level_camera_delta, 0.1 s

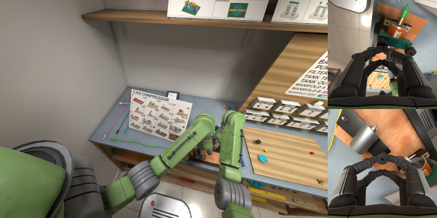R 328 684 325, 0 100 0, -84 0 -55, 20, tips 17 -18 145, 18 18 145, -18 5 141, -18 -5 141. L 222 611 256, 26 97 1, 0 -1 100, 0, tips 18 4 145, 18 -5 146, -18 -5 146, -18 5 146. Base. Camera 754, 0 74 67, 100 0 0

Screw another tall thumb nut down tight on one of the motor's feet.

R501501501500501500486t501511496i499484494m500491495r500509495 L499512500499500500500t500483492i500527486m500524486r500476486
